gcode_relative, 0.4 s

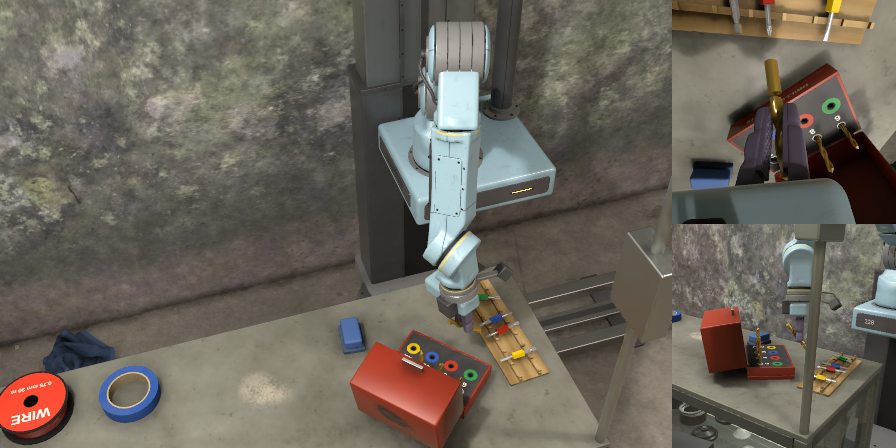R 503 -124 90, 10 14 -98, 92 36 15, 10. Camera 1367 -521 1250, -71 14 -69, 25 96 -7

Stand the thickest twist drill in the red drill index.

G91 G1 X-6.9 Y-53.6 Z12.2 A-25.0 B-6.9 C11.2 S0.0
